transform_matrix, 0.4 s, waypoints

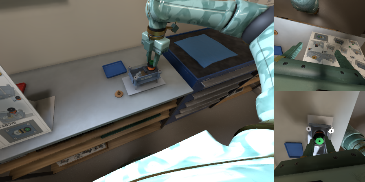R 513 -236 957, 0 0 -100, -95 -32 0, 34. L 402 337 1106, 0 -1 -100, 1 100 -1, 110. Base. Head -21 55. Camera 168 -26 1279, 53 -20 -82, -36 -93 0
right matrix: 0.321 -0.947 -0.004 0.513 -0.947 -0.321 0.001 -0.236 -0.002 0.003 -1.000 0.957; gripper: 0.034
left matrix: -1.000 0.009 0.001 0.402 0.009 1.000 -0.009 0.337 -0.001 -0.009 -1.000 1.106; gripper: 0.110
base: 0.000 0.000 0.000
head: -0.367 0.963

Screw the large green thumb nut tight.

right matrix: 0.962 -0.272 -0.005 0.512 -0.272 -0.962 -0.003 -0.236 -0.004 0.004 -1.000 0.955
left matrix: -1.000 -0.001 -0.001 0.402 -0.001 1.000 0.001 0.337 0.001 0.001 -1.000 1.105
base: 0.000 0.000 0.001
